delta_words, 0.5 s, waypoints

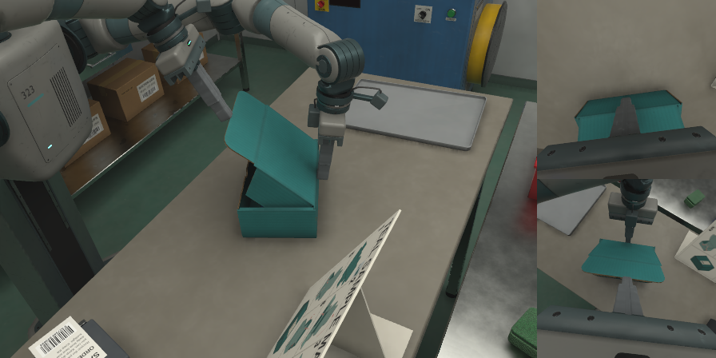R -138 492 810, 40 91 -4, -10 0 -99, 0. L 51 653 799, -14 99 1, -10 0 -100, 0. Base. Camera 1580, -6 64 77, 99 10 0

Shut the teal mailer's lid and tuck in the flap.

R left 4 down 22 tipaway 0 L left 3 down 1 tipleft 1 B499500500
